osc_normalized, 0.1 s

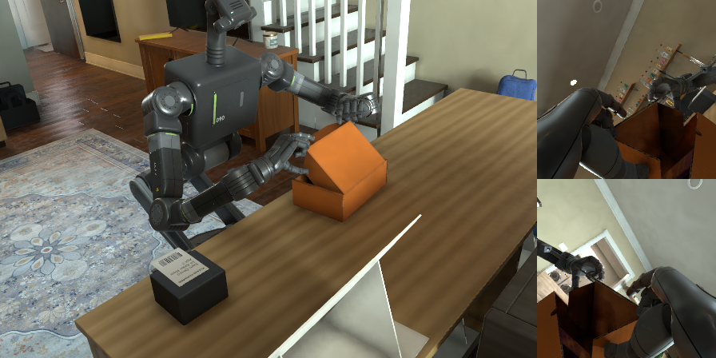R 521 -84 155, 31 85 -43, -16 50 85, 49, tips 16 3 124, 15 91 125, 6 44 74, -9 40 66, -21 39 59. L 505 107 154, 44 -78 -44, 8 52 -85, 49, tips 15 -3 125, 15 -90 125, 6 -43 74, -10 -40 66, -22 -39 60. Base. Camera 1283 -982 728, -63 61 -48, 72 69 -6

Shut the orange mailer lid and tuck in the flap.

[0.000, 0.000, 0.000, 0.000, 0.000, 0.000, 0.00, 0.000, 0.000, 0.000, 0.000, 0.000, 0.000, 0.000, -0.007, 0.002, 0.000, 0.000, 0.000, 0.000, 0.000, 0.000, 0.002, 0.000, -0.003, 0.000, 0.000, 0.000, 0.02, 0.006, -0.006, 0.004, 0.000, 0.000, 0.000, 0.000, 0.000, 0.000, 0.000, 0.000, 0.000, 0.000, 0.000, 0.000, 0.000, 0.000, 0.000]
